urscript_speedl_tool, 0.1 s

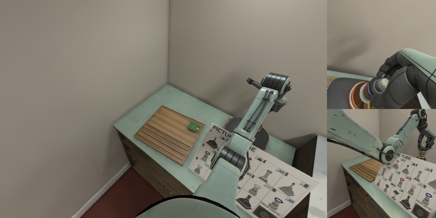R 513 556 514, -1 100 2, 91 0 42, 45, tips 20 23 149, 31 87 150, 8 87 150, -13 51 67. Base. Camera 819, 0 72 69, 100 0 0

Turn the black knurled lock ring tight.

speedl(in_tool([0.000, 0.000, 0.000, 0.02, -0.06, 1.52]), a=5)
rq_move(190)
set_thumb([0.000, 0.000, 0.000])
set_index([0.000, 0.000, 0.000])
set_middle([0.000, 0.000, 0.000])
set_ring([0.000, 0.000, 0.000])
set_base([0.000, 0.000, 0.00])
